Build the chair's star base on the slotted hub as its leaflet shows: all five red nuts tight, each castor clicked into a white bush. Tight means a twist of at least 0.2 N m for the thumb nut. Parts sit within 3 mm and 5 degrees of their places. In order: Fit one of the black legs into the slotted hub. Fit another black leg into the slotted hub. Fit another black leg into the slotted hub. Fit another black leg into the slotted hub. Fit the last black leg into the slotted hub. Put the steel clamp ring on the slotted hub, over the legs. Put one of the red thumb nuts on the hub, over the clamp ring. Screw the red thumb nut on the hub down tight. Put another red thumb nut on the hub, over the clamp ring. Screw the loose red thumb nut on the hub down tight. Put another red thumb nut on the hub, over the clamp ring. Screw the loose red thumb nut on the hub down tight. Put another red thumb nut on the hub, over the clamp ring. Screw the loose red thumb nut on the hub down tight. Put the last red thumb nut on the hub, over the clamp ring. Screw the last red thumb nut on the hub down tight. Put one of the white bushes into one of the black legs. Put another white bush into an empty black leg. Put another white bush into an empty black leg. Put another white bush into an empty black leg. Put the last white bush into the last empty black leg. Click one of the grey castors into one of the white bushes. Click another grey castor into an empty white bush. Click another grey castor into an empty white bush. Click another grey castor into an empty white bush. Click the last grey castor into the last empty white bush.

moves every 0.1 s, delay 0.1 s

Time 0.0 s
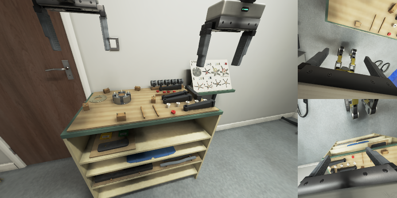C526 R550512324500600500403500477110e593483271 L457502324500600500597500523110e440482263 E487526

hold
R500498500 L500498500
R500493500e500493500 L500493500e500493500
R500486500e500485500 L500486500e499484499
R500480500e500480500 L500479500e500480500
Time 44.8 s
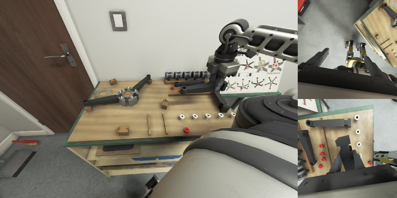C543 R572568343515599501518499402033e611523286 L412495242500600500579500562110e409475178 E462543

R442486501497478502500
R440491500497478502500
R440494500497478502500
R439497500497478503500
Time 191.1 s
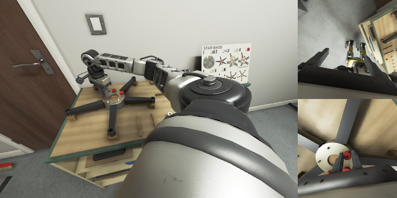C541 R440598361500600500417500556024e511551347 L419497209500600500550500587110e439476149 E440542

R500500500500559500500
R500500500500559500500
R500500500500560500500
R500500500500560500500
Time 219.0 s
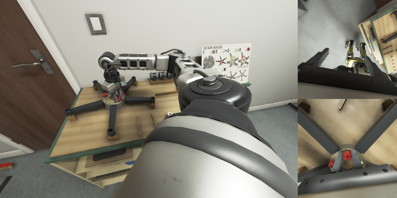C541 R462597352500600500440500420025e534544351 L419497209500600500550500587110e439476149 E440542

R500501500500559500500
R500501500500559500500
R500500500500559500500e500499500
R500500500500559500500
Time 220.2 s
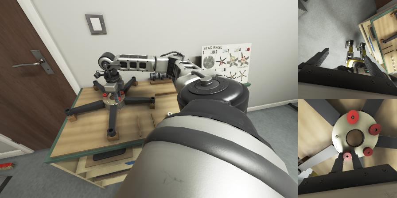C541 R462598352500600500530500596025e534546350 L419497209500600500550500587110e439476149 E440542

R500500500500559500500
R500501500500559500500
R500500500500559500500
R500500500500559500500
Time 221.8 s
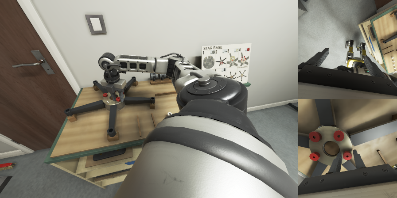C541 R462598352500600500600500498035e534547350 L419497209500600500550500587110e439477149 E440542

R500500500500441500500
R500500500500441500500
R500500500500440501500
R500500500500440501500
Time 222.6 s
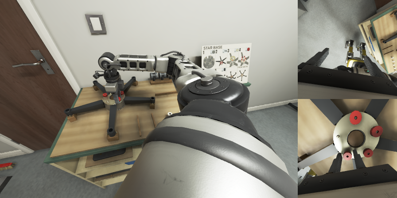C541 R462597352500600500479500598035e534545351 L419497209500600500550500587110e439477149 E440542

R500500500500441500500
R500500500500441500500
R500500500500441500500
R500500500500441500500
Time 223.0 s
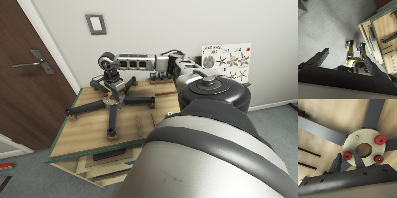C541 R462597352500600500416500555035e534545351 L419497209500600500550500587110e439476149 E440542

R500500501500441500500
R500500501500441500500
R500500500500441500500
R500500500500441500500
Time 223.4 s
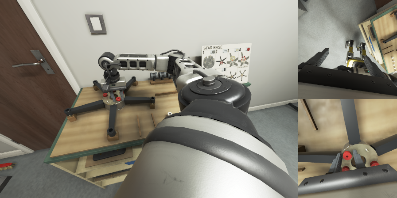C541 R462597352500600500405500469035e534545351 L419497209500600500550500587110e439476149 E440542

R500500500500441500500
R500500500500445500500
R500500500500466500500
R500500500500488500500
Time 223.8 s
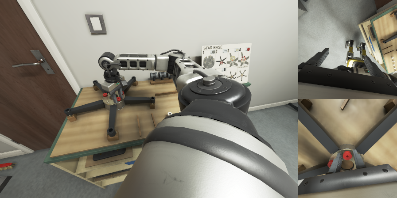C541 R462597352500600500468500405035e534545351 L419497209500600500550500587110e439476149 E440542

hold
hold
R500500500500525500465
R500500500500550500500e501499500
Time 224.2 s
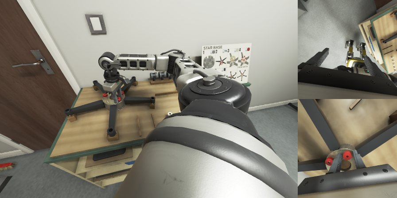C541 R462597352500600500473500404035e534545351 L419497209500600500550500587110e439476149 E440542

R500500500500558500500
R500500500500559500500
R500500500500560500500
R500500500500559500500
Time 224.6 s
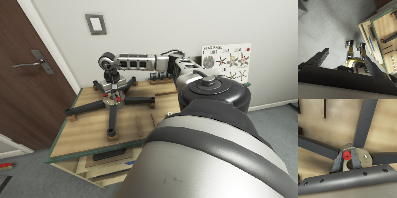C541 R462597352500600500407500464024e534545351 L419497209500600500550500587110e439477149 E440542

R500500500500559500500
R500500500500559500500e501499500
R500500500500559500500
R500500500500559500500
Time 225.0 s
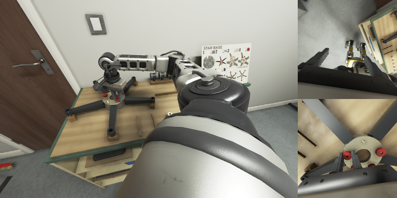C541 R462598352500600500413500550024e534545351 L419497209500600500550500587110e439476149 E440542

R500500500500560500500
R500500500500560500500
R500500500500559500500
R500500500500559500500
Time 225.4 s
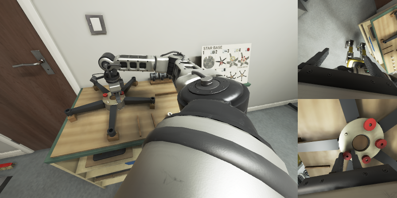C541 R462598352500600500475500597024e534547350 L419497209500600500550500587110e439477149 E440542

R500500500500559500500e500497501
R500500500500559500500
R500500500500559500500
R500500500500559500500
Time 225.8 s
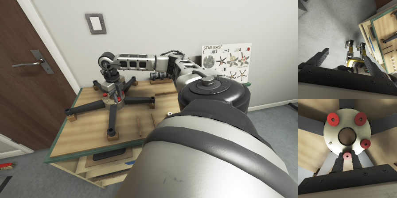C541 R462597352500600500559500580024e534546351 L419497209500600500550500587110e439476149 E440542

R500500500500559500500
R500500500500560500500
R500500500500560500500
R500500500500559500500
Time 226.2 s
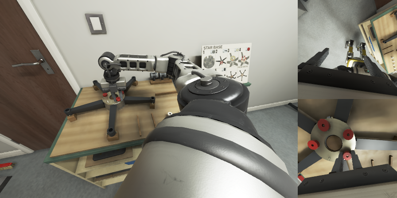C541 R462597352500600500600500492024e534547350 L419496209500600500550500587110e439476149 E440542

R500500500500559500500
R500500500500555500500
R500500500500534500500
R500500500500508500511
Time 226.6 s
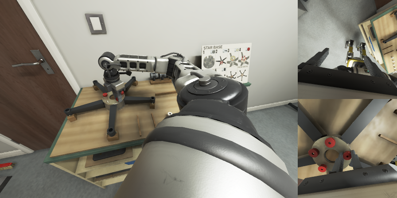C541 R462597352500600500567500426024e534548350 L419496209500600500550500587110e439476149 E440542

R500500500500477500500
R500499500500453500500
R500499500500443500500
R500500500500441500500
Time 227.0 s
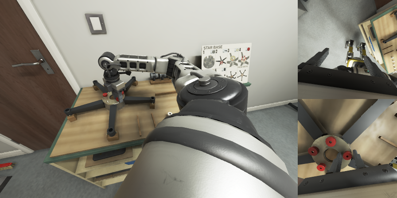C541 R462597352500600500589500455035e534548350 L419496209500600500550500587110e439476149 E440542

R500500500500441500500e501494501
R500500500500441500500
R500500500500441500500
R500501500500441500500
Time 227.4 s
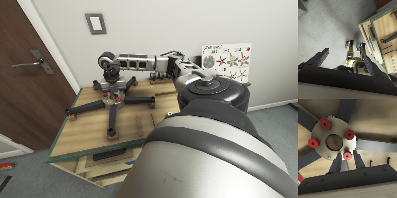C541 R462597352501600500591500542035e534546351 L419496209500600500550500587110e439476149 E440542

R500500500500441500500
R500500500500441500500
R500500500500441500500
R500500500499441500500
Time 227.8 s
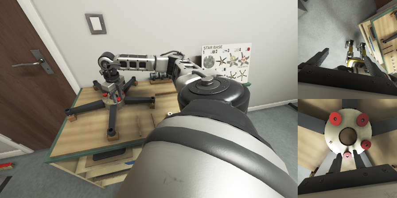C541 R462597352501600500535499594035e534546351 L419496209500600500550500587110e439476149 E440542

R500499500499441500500
R500499500500441500500
R500500500500440500500
R500500500500440500500
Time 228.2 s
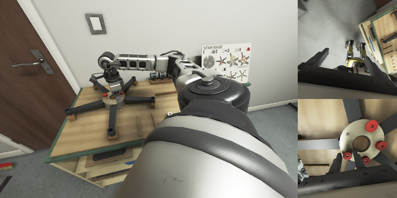C541 R462597352500600500449500586035e534546351 L419496209500600500550500587110e439476149 E440542

R500500500500441500500e501496500
R500500500500441500500
R500501500500441500500
R500501500500441500500
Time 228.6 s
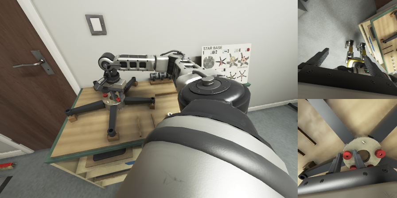C541 R462598352500600500400500502035e534545351 L420497209500600500550500587110e439477149 E440542

R500500500500441500500
R500499500500441500500
R500500500500441500500
R500500500500445499500
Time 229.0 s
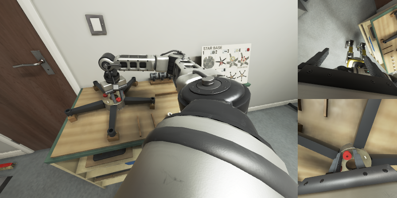C541 R462598352500600500436500423035e534545351 L419497209500600500550500587110e439477149 E440542

R500500500500466499500
R500500500500488500500
hold
hold
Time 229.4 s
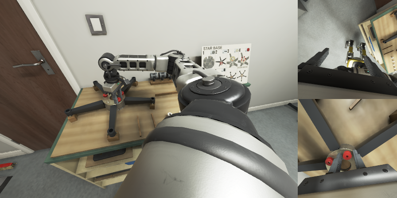C541 R462598352500600500473500404035e534545351 L419497209500600500550500587110e439477149 E440542

R500500500500525500465
R500500500500550500500
R500500500500559500500e500497501
R500500500500559500500
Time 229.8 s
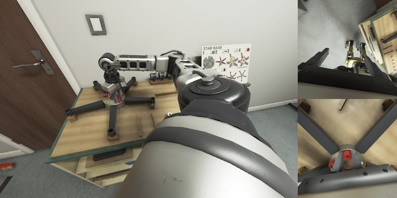C541 R462598352500600500431500427024e534545351 L419497209500600500550500587110e439477149 E440542

R500500500500559500500
R500500500500559500500
R500500500500559500500
R500500500500559500500
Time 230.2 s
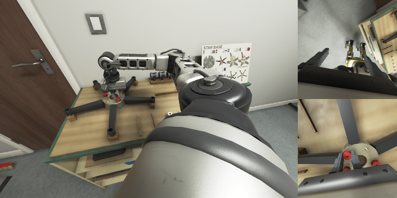C541 R462597352500600500400500508024e534544351 L420496209500600500550500587110e439476149 E440542

R500500500500559500500
R500500500500560500500
R500500500500560500500
R500500500500559500500
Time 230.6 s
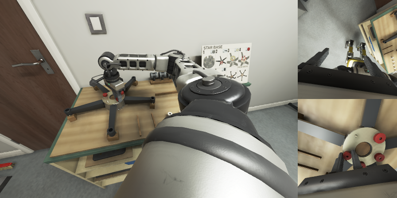C541 R462597352500600500435500576024e534545351 L419496209500600500550500587110e439476149 E440542

R500500500500559500500
R500500500500559500500
R500500500500559500500
R500500500500559500500e500498500
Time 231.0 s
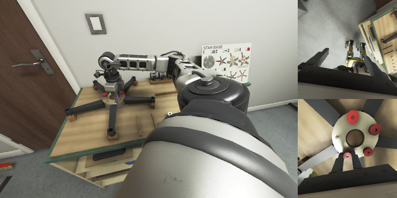C541 R462597352500600500519500598024e534546350 L419496209500600500550500587110e439476149 E440542

R500500500500559500500
R500500500500559500500
R500500500500559500500
R500500500500559500500
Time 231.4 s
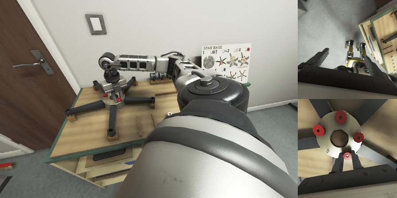C541 R462598352500600500588500547024e534547350 L419497209500600500550500587110e439477149 E440542

R500500500500559500500
R500500500500560500500
R500500500500560500500
R500500500500555500500
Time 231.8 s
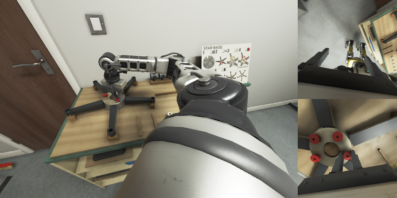C541 R462598352500600500586500450024e534548350 L419497209500600500550500587110e439476149 E440542

R500500500500534500500
R500500500500508500511
R500500500500477500500
R500499500500453500500e500495501
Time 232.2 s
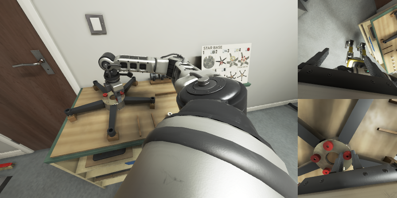C541 R462598352500600500564500424035e534549350 L419497209500600500550500587110e439477149 E440542

R500499500500443500500
R500500500500441500500
R500500500500441500500
R500500500500441500500
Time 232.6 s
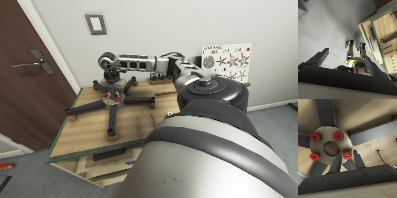C541 R462597352500600500600500498035e534547350 L419497209500600500550500587110e439476149 E440542

R500500500500441500500
R500500500500441500500
R500500500500440500500
R500500500500440500500
